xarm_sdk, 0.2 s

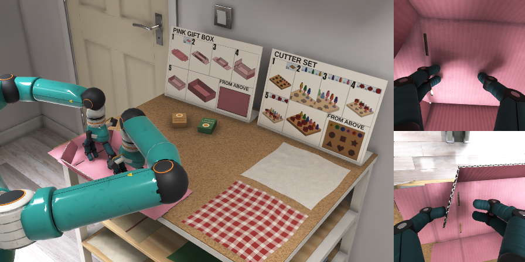R 488 -137 49, 0 15 -99, 0 99 15, 44, tips 0 -31 130, 12 30 130, -12 29 130. L 533 61 18, 0 1 -100, 1 -100 -1, 69, tips 0 43 144, 12 -43 146, -12 -43 145. Base. Camera -197 -973 897, 65 55 -53, 64 -76 0
right.set_servo_cartesian([488.1, -137.3, 49.1, 171.6, -0.1, -179.9])
right.set_gripper_position(294)
right.move_thumb(0.0, -30.9, 129.6)
right.move_index(11.5, 30.2, 130.2)
right.move_middle(-11.5, 29.4, 130.3)
left.set_servo_cartesian([533.4, 60.6, 18.0, -179.4, -0.2, 0.6])
left.set_gripper_position(467)
left.move_thumb(0.0, 43.3, 144.1)
left.move_index(11.5, -43.1, 145.5)
left.move_middle(-11.5, -43.1, 145.5)
base.move(0.0, 0.0, 0.0)

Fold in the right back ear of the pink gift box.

right.set_servo_cartesian([502.3, -148.9, 52.1, 171.6, -0.1, -178.9])
right.set_gripper_position(299)
right.move_thumb(0.0, -31.7, 129.7)
right.move_index(11.5, 30.5, 130.3)
right.move_middle(-11.5, 29.6, 130.4)
left.set_servo_cartesian([533.3, 60.8, 3.8, -179.7, 0.2, 0.6])
left.set_gripper_position(501)
left.move_thumb(0.0, 48.4, 144.4)
left.move_index(11.5, -43.5, 145.4)
left.move_middle(-11.5, -43.9, 147.0)
base.move(0.1, 0.0, 0.0)
